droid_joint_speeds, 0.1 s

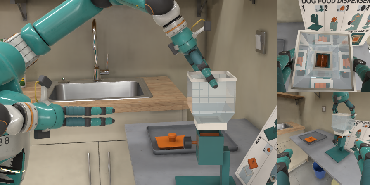R joints 28 14 6 134 74 -82 67, 387 -46 279, 35 92 -17, 94 -34 7, 126, tips 0 -75 146, 12 74 147, -12 74 147. L joints 128 54 -112 82 -83 66 -20, 623 209 322, 52 17 -84, 33 -95 1, 105, tips 0 61 146, 12 -61 147, -12 -60 147. Torso joints 487. Base. Camera 810 -849 529, -33 92 -22, 94 34 -2

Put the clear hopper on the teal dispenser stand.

[0.00, 0.00, 0.01, 0.01, 0.01, 0.00, 0.00, 0.00, 0.000, 0.000, 0.000, 0.000, 0.000, 0.000, 0.000, 0.000, 0.000, -0.03, 0.02, -0.03, 0.14, -0.09, -0.07, 0.13, 0.28, 0.000, 0.000, 0.000, 0.000, 0.000, 0.000, 0.000, 0.000, 0.000, 0.000, 0.000, 0.000, 0.00]
